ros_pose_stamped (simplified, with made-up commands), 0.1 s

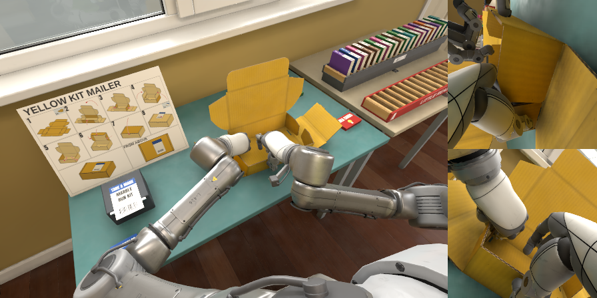R 549 44 64, 38 2 -93, 92 7 38, 26, tips 15 21 122, 17 79 123, 7 47 80, -11 44 71. L 653 113 30, 72 -3 -69, 3 100 0, 0, tips 17 -42 134, 25 -54 136, 6 -55 136, -11 -55 131. Base. Camera 120 288 649, 64 -17 -75, -33 -94 -7
right_pose: {position: {x: 0.5491, y: 0.0442, z: 0.0640}, orientation: {x: 0.668, y: 0.719, z: 0.139, w: 0.132}}
right_gripper: {position: 0.0256}
right_thumb: {thumb_x: 0.0149, thumb_y: 0.0212, thumb_z: 0.1223}
right_index: {index_x: 0.0169, index_y: 0.0787, index_z: 0.1234}
right_middle: {middle_x: 0.0070, middle_y: 0.0473, middle_z: 0.0799}
right_ring: {ring_x: -0.0107, ring_y: 0.0435, ring_z: 0.0710}
left_pose: {position: {x: 0.6533, y: 0.1125, z: 0.0302}, orientation: {x: 0.015, y: 0.920, z: -0.008, w: 0.392}}
left_gripper: {position: 0.0000}
left_thumb: {thumb_x: 0.0171, thumb_y: -0.0416, thumb_z: 0.1337}
left_index: {index_x: 0.0250, index_y: -0.0541, index_z: 0.1357}
left_middle: {middle_x: 0.0065, middle_y: -0.0549, middle_z: 0.1356}
left_ring: {ring_x: -0.0108, ring_y: -0.0546, ring_z: 0.1309}
base: {forward: 0.0000, left: 0.0000, turn_left: 0.000}

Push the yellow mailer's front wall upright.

right_pose: {position: {x: 0.5619, y: 0.0440, z: 0.0661}, orientation: {x: 0.668, y: 0.719, z: 0.139, w: 0.132}}
right_gripper: {position: 0.0237}
right_thumb: {thumb_x: 0.0155, thumb_y: 0.0223, thumb_z: 0.1220}
right_middle: {middle_x: 0.0070, middle_y: 0.0475, middle_z: 0.0794}
left_pose: {position: {x: 0.6491, y: 0.1134, z: 0.0228}, orientation: {x: 0.010, y: 0.894, z: -0.007, w: 0.448}}
left_gripper: {position: 0.0001}
left_thumb: {thumb_x: 0.0211, thumb_y: -0.0814, thumb_z: 0.1118}
left_index: {index_x: 0.0187, index_y: -0.0304, index_z: 0.1235}
left_middle: {middle_x: 0.0055, middle_y: -0.0429, middle_z: 0.1296}
left_ring: {ring_x: -0.0106, ring_y: -0.0497, ring_z: 0.1286}
base: {forward: 0.0000, left: 0.0001, turn_left: 0.000}
